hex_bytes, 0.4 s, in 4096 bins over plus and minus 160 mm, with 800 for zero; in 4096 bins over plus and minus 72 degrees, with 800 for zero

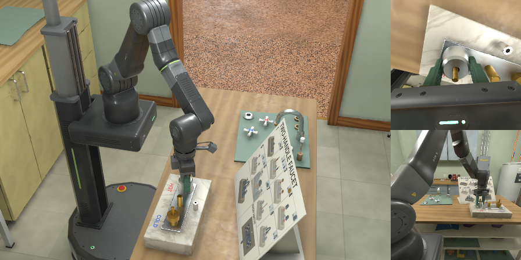R -37 1085 1135, 0 100 0, 18 0 -98, 47. Base. Camera 1171, 0 61 79, 100 0 0

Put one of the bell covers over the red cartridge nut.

80080080080080080079F800800800
